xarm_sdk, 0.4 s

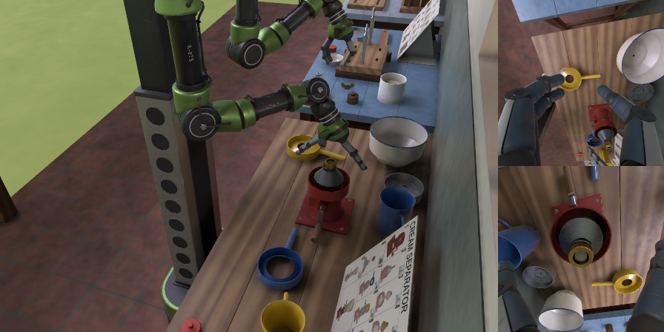R 392 4 219, 0 0 -100, -99 15 0, 126, tips 0 -102 128, 12 101 131, -12 101 131. L 322 431 351, 0 0 -100, 97 -26 -1, 48, tips 0 33 145, 12 -32 147, -12 -32 147. Base. Camera 540 -1064 1041, -29 73 -62, 94 34 -3
right.set_servo_cartesian([392.0, 3.6, 219.4, 180.0, 0.1, -98.4])
right.set_gripper_position(850)
right.move_thumb(0.0, -101.6, 128.2)
right.move_index(11.5, 100.6, 130.6)
right.move_middle(-11.5, 101.0, 130.6)
left.set_servo_cartesian([321.8, 430.5, 350.7, -179.7, -0.1, 75.2])
left.set_gripper_position(321)
left.move_thumb(0.0, 32.8, 145.0)
left.move_index(11.5, -32.1, 146.6)
left.move_middle(-11.5, -31.8, 146.6)
base.move(0.0, 0.0, 0.0)

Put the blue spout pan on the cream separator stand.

right.set_servo_cartesian([390.9, 1.3, 240.8, 179.9, 0.0, -99.4])
right.move_thumb(0.0, -97.7, 131.1)
right.move_index(11.5, 98.8, 132.2)
right.move_middle(-11.5, 98.0, 132.3)
left.set_servo_cartesian([321.8, 430.4, 350.7, -179.7, -0.1, 75.2])
left.set_gripper_position(324)
left.move_thumb(0.0, 32.9, 145.0)
left.move_index(11.5, -32.6, 146.5)
left.move_middle(-11.5, -32.4, 146.5)
base.move(0.0, 0.1, 0.0)
